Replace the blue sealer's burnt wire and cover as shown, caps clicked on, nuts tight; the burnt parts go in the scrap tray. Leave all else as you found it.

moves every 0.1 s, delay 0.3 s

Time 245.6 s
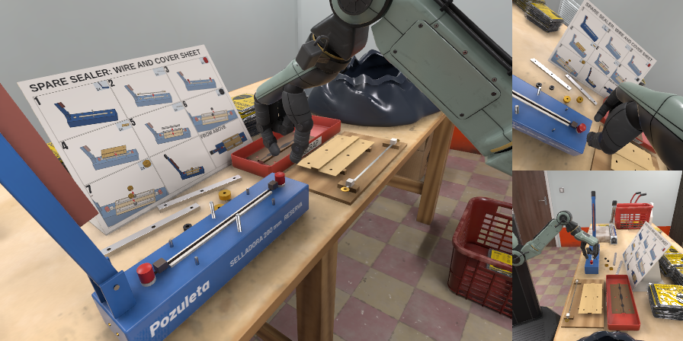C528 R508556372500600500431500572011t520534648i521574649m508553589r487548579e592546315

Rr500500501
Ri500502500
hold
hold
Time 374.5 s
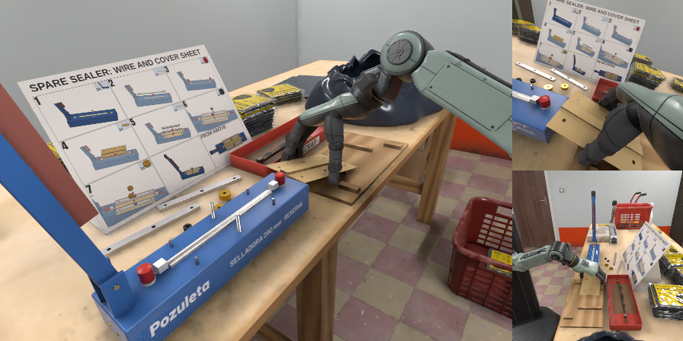C528 R522576391473593476430498571093t520501650i527617651m505609650r484612646e607549318

Ri500492501r501495500
R500499500
R500496500
R500492500
R500490500
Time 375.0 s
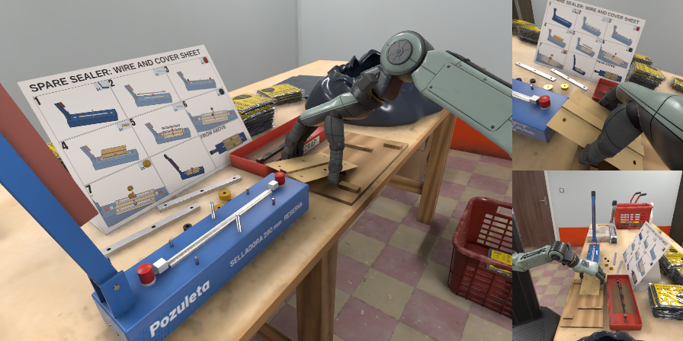C528 R522576391473593476430498571091t520501650i527615651m505606650r484609645e607549318

R500490500t499515500i500492501m501497500r500497500
R500490500
R500491500
hold
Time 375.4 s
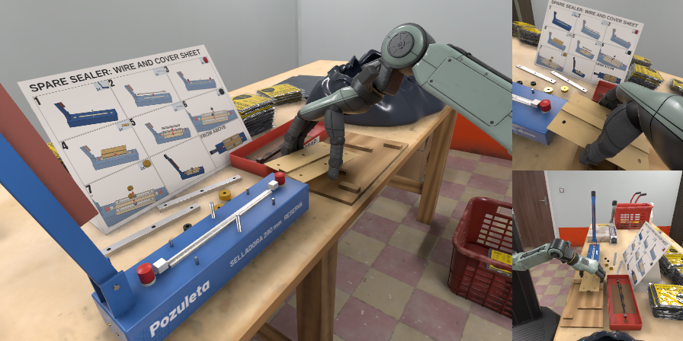C528 R522572391473593476430498571089t519501650i527615651m505605649r484607645e606549318

hold
hold
R500499500t501515501i500491501m500497500
hold
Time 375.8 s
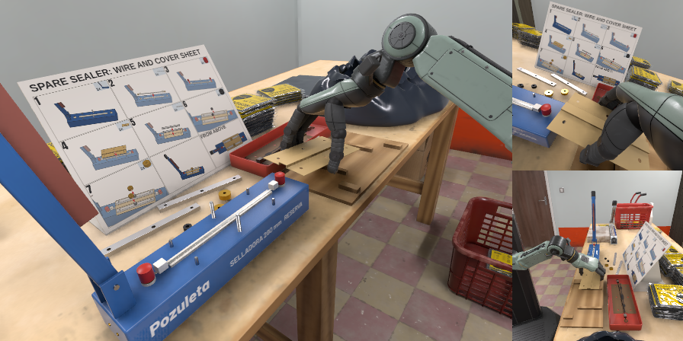C528 R522570391473593476430498571089t519502649i527615651m506604650r484607645e606548319

hold
hold
R500491500
R500481500
R500474500
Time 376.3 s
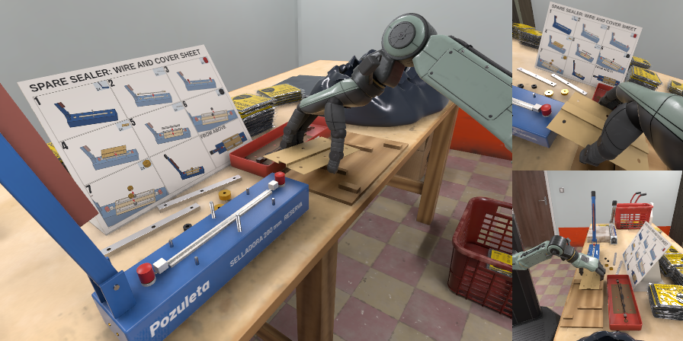C528 R522569391473593476430498571088t519502649i527614651m506604650r484607645e605548319

R500471499
R496472495
R491478489500499499500
R485486482500499498500
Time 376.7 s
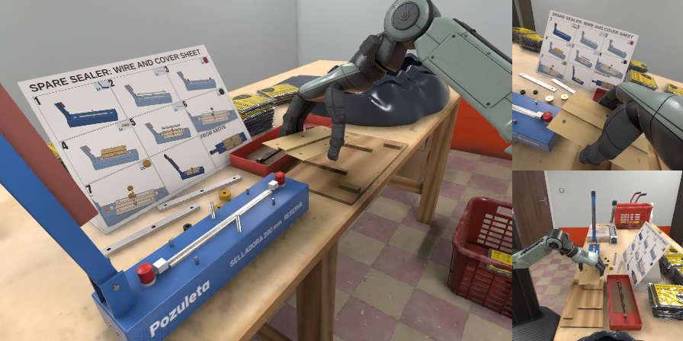C528 R522561392473593476430498571088t519502649i527614651m506604650r484607645e604548321

R481495476501499498500
R479499472501498498500
R478500471
R478499472500499498500
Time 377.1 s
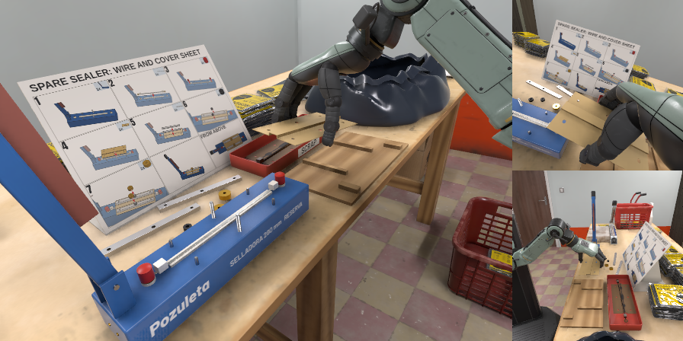C528 R517553386475594476429499571088t519502649i527614651m506604650r484607645e600546324

R478499472501499498500
R477499472501499498500t502514501r499499501
R478500472500498498500
R478500472
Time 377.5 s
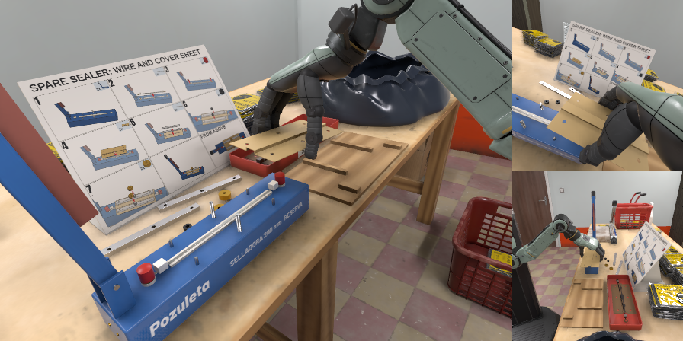C528 R507553373479595477428501570088t519502649i527614651m506604650r484607645e597547320

R478500472501499499500t500517500i500489501m500496500r500496500
R478499472501499498500
R478499472501499498500
R478500472501499498500
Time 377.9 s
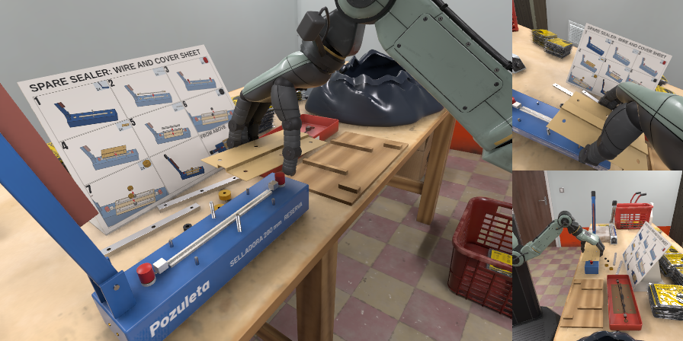C528 R497553361482596477427502568088t521502650i527614651m506603650r483607646e593546317

R478501472500498499500
R481503476500498499500
R485507481
R490511486500500499500
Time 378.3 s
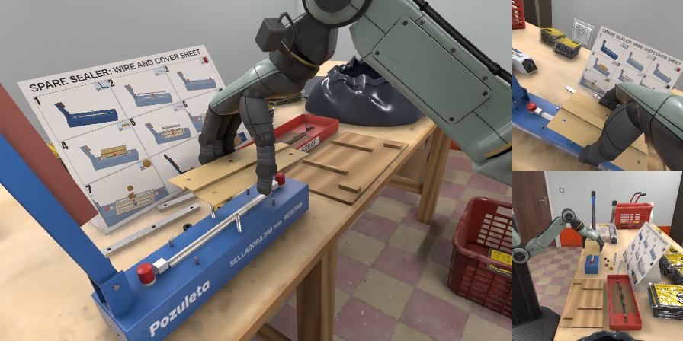C528 R487553349485597479426504567087t521502649i527613651m506602650r483606646e587545314

R494513491
R497515496
R498516498
R499510499t499517501r500496500
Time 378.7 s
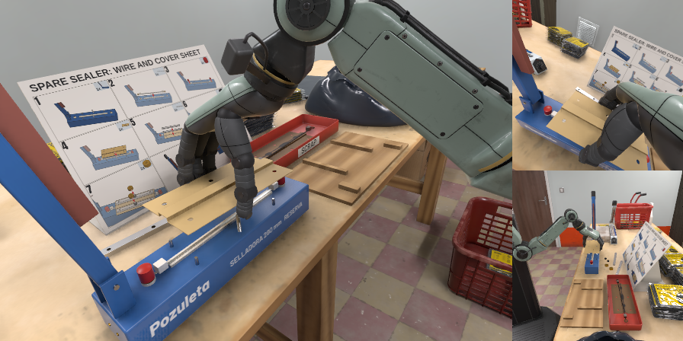C528 R481557341487597479425505566087t521502649i527613651m506602650r483606646e584544311

R500503499
hold
hold
hold
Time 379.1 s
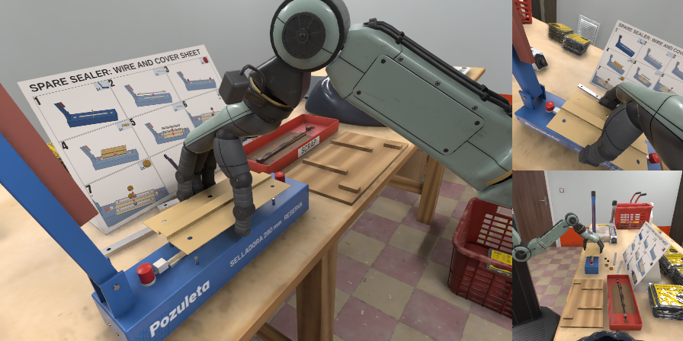C528 R480562340487597478425505566087t520502649i527613651m506602650r483605646e585545310

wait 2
R500503501502499498500
R500506501503498496500
R500507500
R500506500
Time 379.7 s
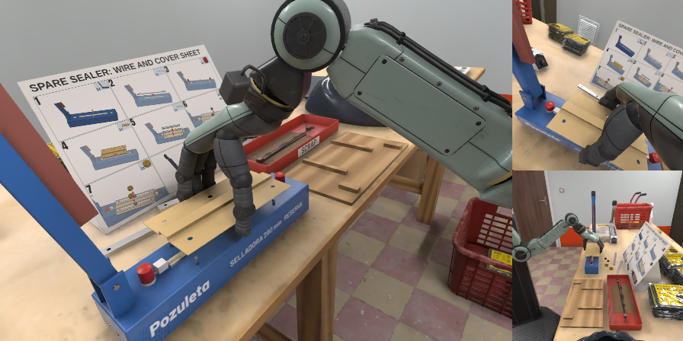C528 R480562340488597479425505566087t520501649i527613651m506602650r483605646e585545310

hold
hold
R500500500t498517500m500498500r501497500
hold
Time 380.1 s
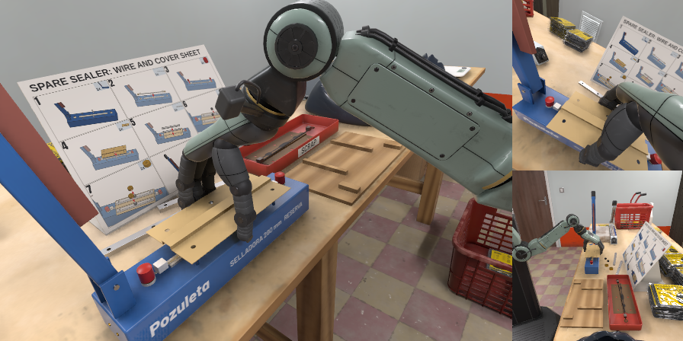C528 R480565340491598481424506565087t520501649i527613651m506602650r483605646e585545310

hold
hold
hold
Rt500509501i500495501m500499500r500498500
Rt501500500i500499500m500499500r500499500
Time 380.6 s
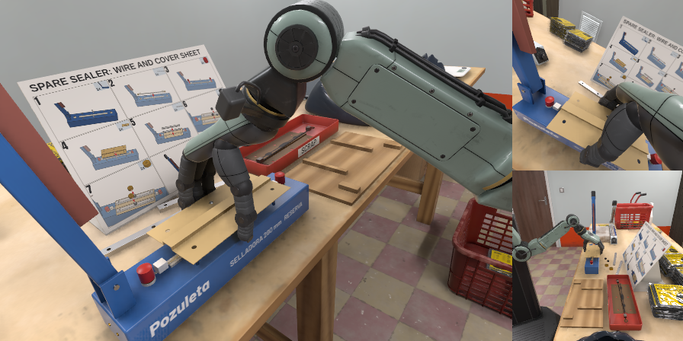C528 R480565340491598481424506565087t519502649i527613651m506602650r484605645e585545310

Rt500499500i500501500m500501500r500501500
hold
Rt499500500i500501500m500502500r500502500
Ri500501500m500502500r500502500
Rt500499500i500502500m500503500r500503500
Rm500502500r500502500
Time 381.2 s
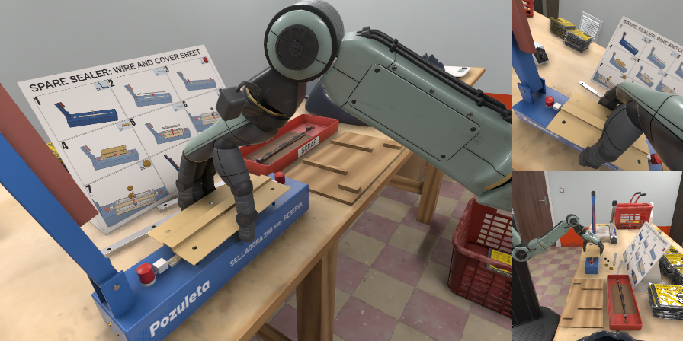C528 R480565340491598481424506565091t519499649i527615650m505603650r484607645e585545310

hold
Rt500501500i500499500
Ri500498500
Ri500497500
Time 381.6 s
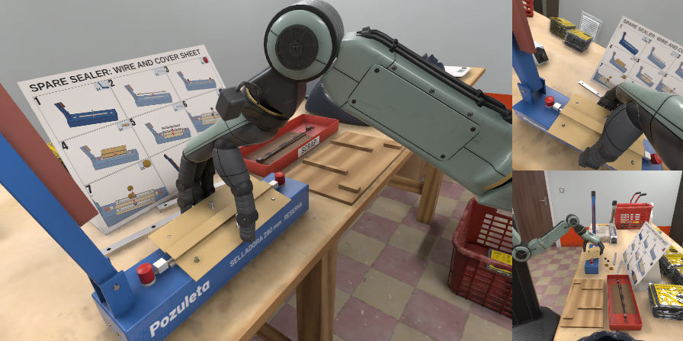C528 R480565341491598481424506565094t519498648i528616650m505606650r484609645e585545310

R500501500502500499500
R501502501505500499500i500498500
R501503500507500499500
R501503500507501499500
R501504500505501499500
R501506500503500500500
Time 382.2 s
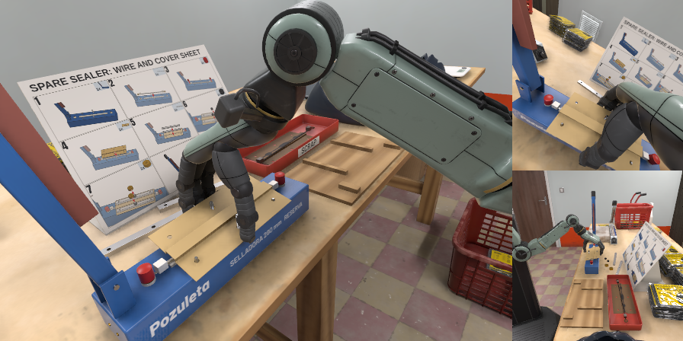C528 R480566341492599486424504565092t519499648i528613650m505606650r484609645e585545309

R500507500
R500506500
R501506500
R501507500m500499500
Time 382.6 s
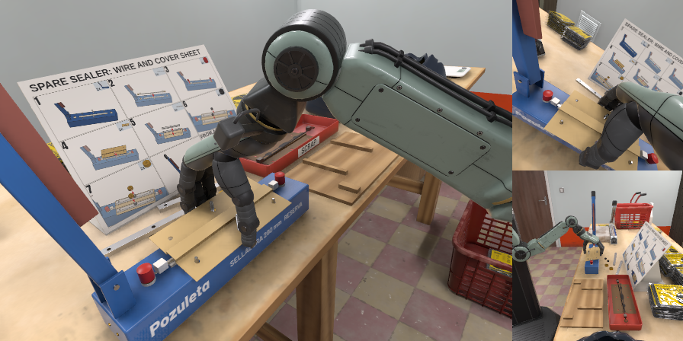C528 R481568341493599492425500566092t519499648i528613650m505606650r484610645e586546308

R500506501r500499500
Rt500502501m500498500
R501500500
hold
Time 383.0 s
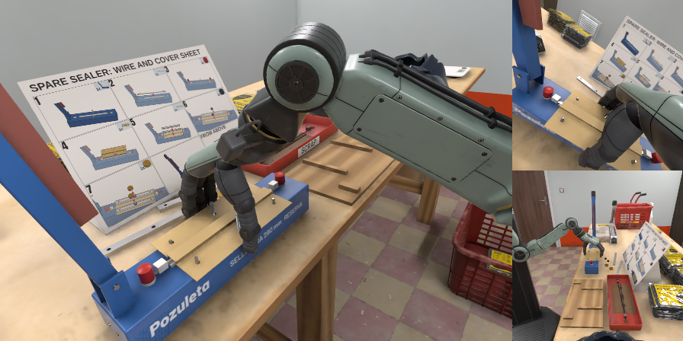C528 R481571341493599492425500566093t519498648i528613650m505607650r484610645e587546307

Ri500499501
Rt500503500m500498500
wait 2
Rt500499501i500502500m500503500r500505500
Rt500494501i499507500m500511500r500510500
Rt500490499i499508499m500520500r500517500
Rt501490498i500509498
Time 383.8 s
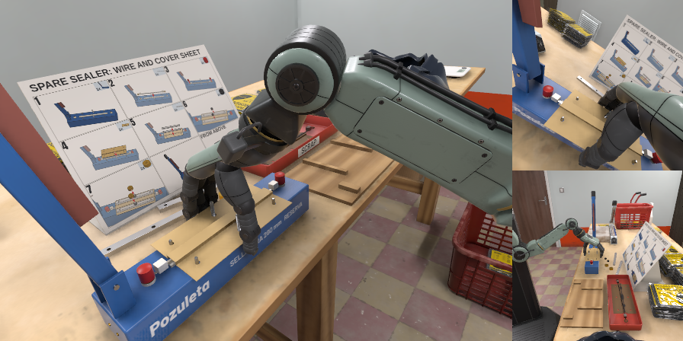C528 R481571342493599492425500566093t519498649i528614651m505606650r484609645e588546307

Rt501495499i500505499m500508500r500506500
hold
hold
hold
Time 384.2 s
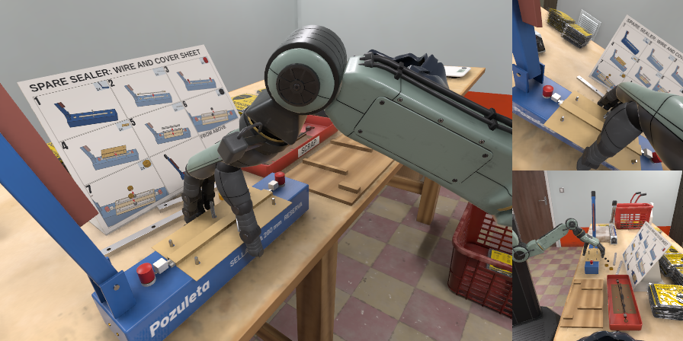C528 R481571342493599492425500566115t519489648i527623650m505625650r484626646e588546307

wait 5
R500490500
R500480500
R500470500501500499500
R500466499
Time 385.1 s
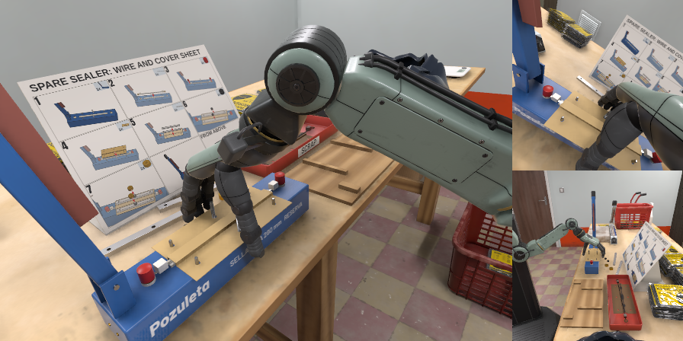C528 R481571342493599492425500566115t520487648i527626649m505626650r484626646e588546307

R499467499502500498500
R499473499504500496500
R499481499505500495500
R499490499504500495500
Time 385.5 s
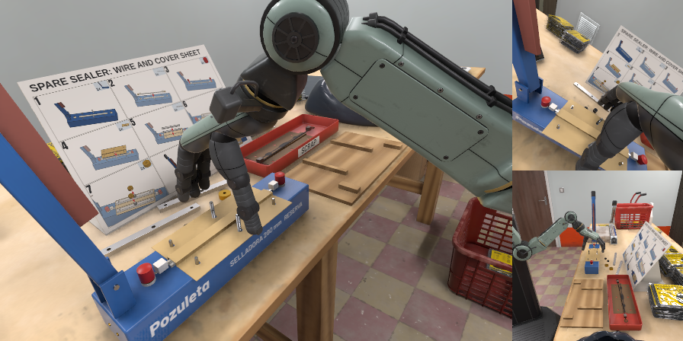C528 R481559341493600493425499566115t520487648i527626649m505626650r484626646e583544308

R500496499
R500498500501500499500
hold
hold
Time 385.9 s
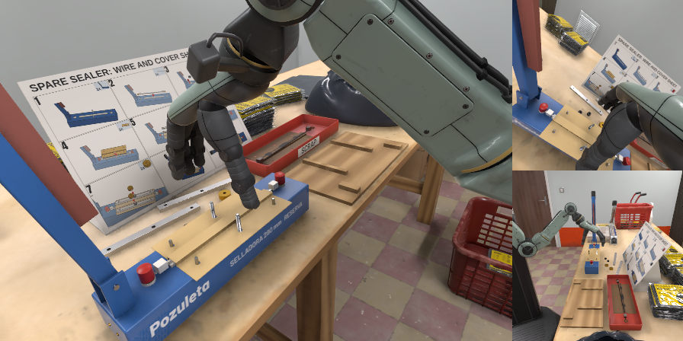C528 R481550341499600499425500566115t520487648i527626649m505626650r484626646e576541308

hold
Rm500497500
Ri498500500m500472497r500484501
Ri495500500m501440476r500453492
Ri494499500m502438453r502428460
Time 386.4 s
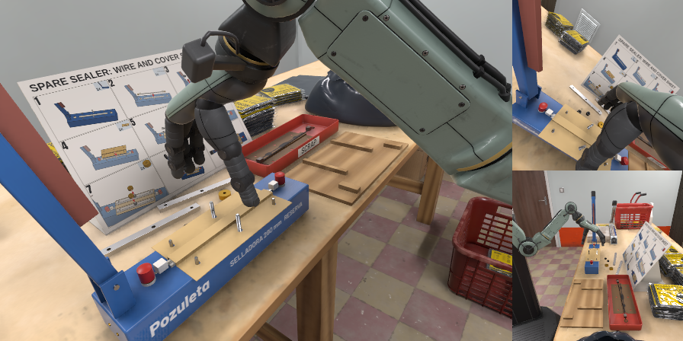C528 R481550341500600500425500566115t520487648i527626649m505626650r484626646e575541308

Ri495499500m502460451r502444440
Rm502485469r503473450
Rm501496489
Rm500499492r501499492
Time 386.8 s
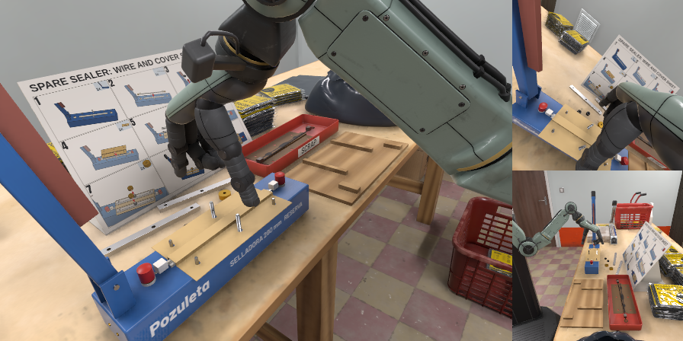C528 R481550341500600500425500566086t520487648i522625649m507560615r485561621e575541308

Rt500505501i500499500r500500494
R498501507500501501500t500508501i500496501
R496502516500503501500t500510501i500493501
R494503522500504502500t499510500i499494500
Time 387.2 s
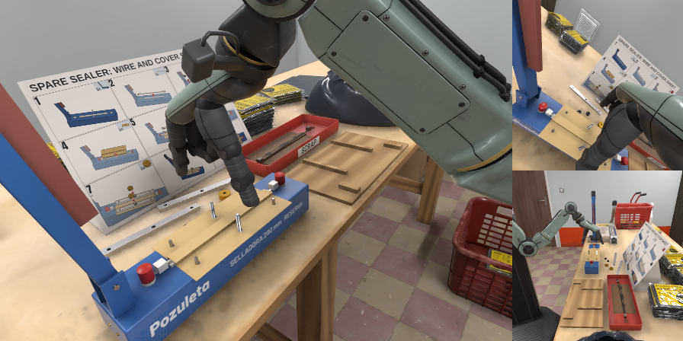C528 R481550341500600500425500566082t520488648i520625649m508553592r487548583e575541308

R493504524501504502500t499511500i499494499
R493503524501504502500t500511500i500497498
R493502524501504502500t500509499i500498498
R493503524500504502500t500510493i500497499
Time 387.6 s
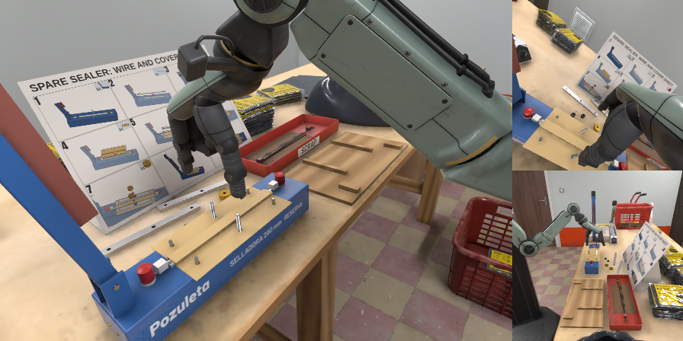C528 R479551349498600500428499569063t520500649i520611652m508553590r487548580e575540310

R493503525500505503500t501511486i500493500
R493503525501505503500t502509484i500490496
R493503524501504502500t501505488i500490490
R493502524501504502500t501506493i501491485
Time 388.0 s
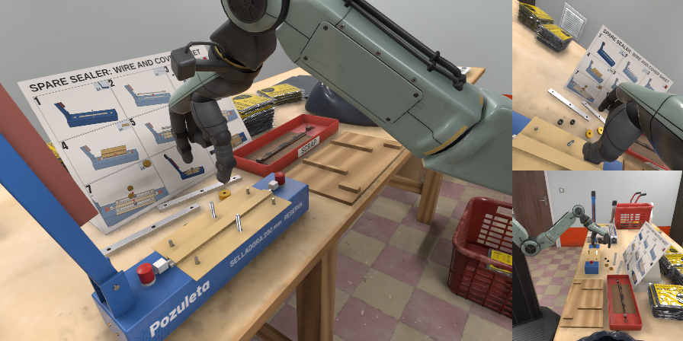C528 R475552359496600501433497574047t520514645i519607650m508553590r487548580e572539314

R493503524501504503500t501508497i502491485
R493503524501505503500t501510498i503491490
R493503524501505502500t501506499i502491496
R493503523501504502500t500504499i501491499
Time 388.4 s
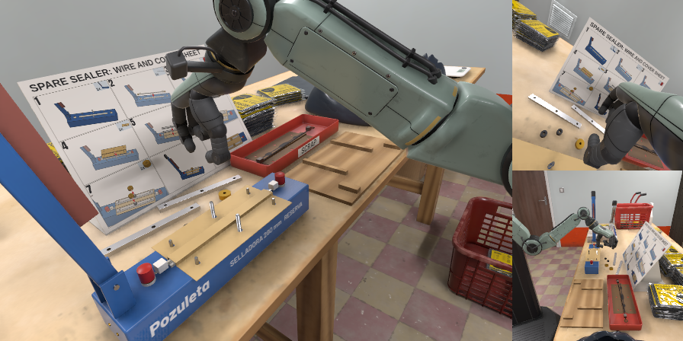C528 R472554371493600502438494578030t522524630i520593637m508553590r487548580e570537318

R494504523501504502500t500502500i500495500
R495506521501504502500t499500500i501496500
R495509518500503502500t500500501i500497500
R496510515500503502500t500502500i500498500
